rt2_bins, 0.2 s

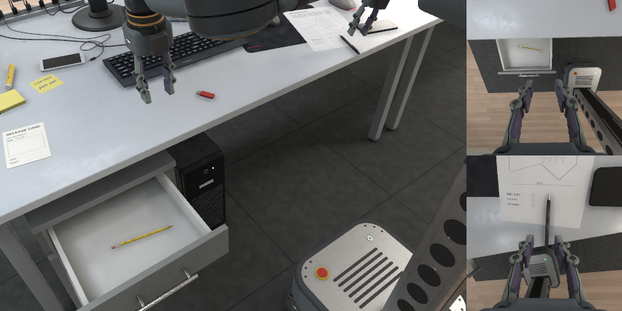R 531 -311 321, 19 13 -97, -28 -94 -18, 40. L 407 475 484, 0 0 -100, 0 -100 0, 40. Camera -239 753 974, 58 -42 -70, -59 -81 0

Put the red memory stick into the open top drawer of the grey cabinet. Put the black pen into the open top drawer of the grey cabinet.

0 127 128 127 128 128 128 158 128 128 128 128 128 128 158
